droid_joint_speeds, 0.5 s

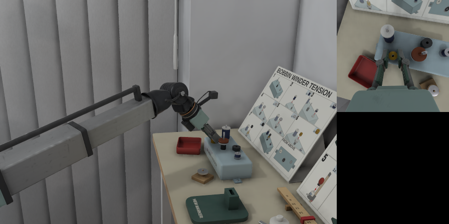R joints -42 101 200 202 -13 -61 -161, 820 625 77, 60 28 -75, 42 -91 0, 21. Torso joints 374. Base. Camera 694 -557 576, -2 94 -33, 100 2 0

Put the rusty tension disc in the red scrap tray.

[0.00, 0.03, 0.002, 0.002, 0.00, -0.03, -0.01, 0.59, 0.000, 0.000, 0.000, 0.000]
